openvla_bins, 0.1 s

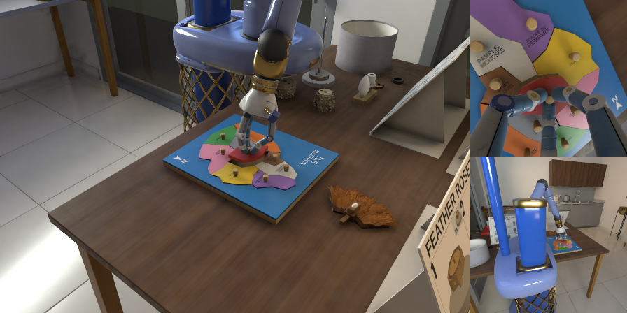R 34 -23 955, -21 90 39, -95 -28 12, 8, tips 0 -11 146, 12 6 146, -9 6 146. Base. Camera 602, 0 -81 -58

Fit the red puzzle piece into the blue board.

128 128 128 128 128 128 0 128 126 130 130 129 130 126 129 130 128 128 128
